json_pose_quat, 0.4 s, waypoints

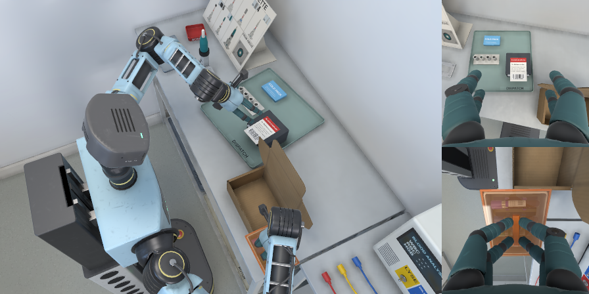R 361 -257 177, 0 1 -100, 100 3 0, 7, tips 19 -10 130, 19 13 130, -19 13 130, -19 -10 130. L 461 162 290, 59 12 -80, 20 -98 0, 108, tips 19 62 131, 19 -62 131, -19 -62 131, -19 62 131. Base. Camera 125 -441 1174, 20 47 -86, 92 -40 0
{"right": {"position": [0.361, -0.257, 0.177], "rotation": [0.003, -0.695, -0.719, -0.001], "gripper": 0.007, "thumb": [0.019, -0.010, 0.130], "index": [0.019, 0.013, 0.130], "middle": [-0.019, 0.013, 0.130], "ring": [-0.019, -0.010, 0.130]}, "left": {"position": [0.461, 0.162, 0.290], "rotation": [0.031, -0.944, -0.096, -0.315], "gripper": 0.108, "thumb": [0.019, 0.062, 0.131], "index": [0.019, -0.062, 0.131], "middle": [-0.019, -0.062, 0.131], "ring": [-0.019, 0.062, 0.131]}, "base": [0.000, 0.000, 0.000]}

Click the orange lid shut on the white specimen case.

{"right": {"gripper": 0.000, "thumb": [0.019, -0.003, 0.127], "index": [0.019, 0.000, 0.125], "middle": [-0.019, 0.001, 0.126], "ring": [-0.019, 0.002, 0.125]}, "left": {"position": [0.509, 0.199, 0.255], "thumb": [0.019, 0.062, 0.132], "index": [0.019, -0.063, 0.132], "middle": [-0.019, -0.063, 0.131]}}
